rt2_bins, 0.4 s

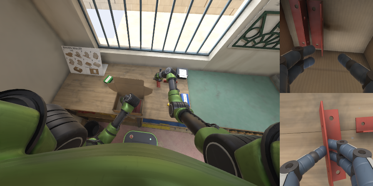R 710 -114 77, 32 1 -95, 3 -100 0, 0, tips 0 -7 144, 12 8 146, -12 7 147. L 406 136 124, 31 -5 -95, 6 100 -3, 39, tips 0 29 145, 12 -27 146, -12 -27 146. Base. Camera 99 -5 900, 46 7 -88, 12 -99 -1

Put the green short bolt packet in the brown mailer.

0 128 132 129 127 128 128 255 128 128 128 128 128 128 128 128 128 128 133 127 127 128 128 176 128 128 128 128 128 128 128 128 128 127 153 128
